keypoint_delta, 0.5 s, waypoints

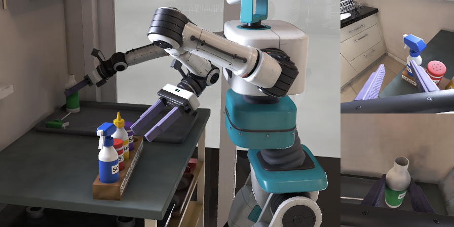R -416 608 2140, -82 53 21, 25 0 97, 52. L -76 509 1380, -70 53 -48, -57 0 82, 65. Base. Camera 701, 0 31 95, 100 0 0

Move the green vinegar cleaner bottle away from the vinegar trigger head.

R523480468504503521504502497 L500500500500500500500500500 B500500500
